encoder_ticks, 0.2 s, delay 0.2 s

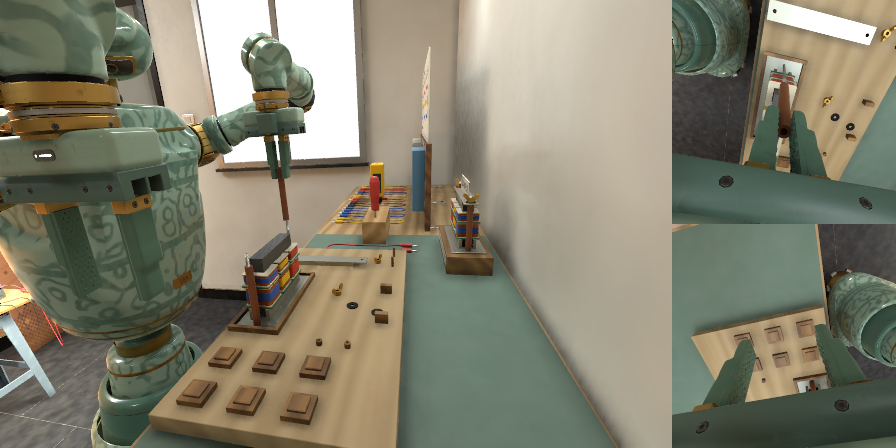R joints 137 71 -112 112 148 -122 -8, 420 -366 236, 0 0 -100, -100 -1 0, 57. L joints 121 23 -86 108 152 -117 36, 399 52 266, 1 0 -100, 100 0 1, 12. Torso joints 295. Base. Camera 665 -562 348, -24 93 -29, 97 23 -7
3607,2853,771,3322,3735,664,1952,57,3422,2309,1069,3273,3776,715,2458,12,295,0,0,2048

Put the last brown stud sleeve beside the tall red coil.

3608,2853,771,3322,3735,664,1953,57,3408,2311,1067,3283,3757,724,2457,0,295,0,0,2048
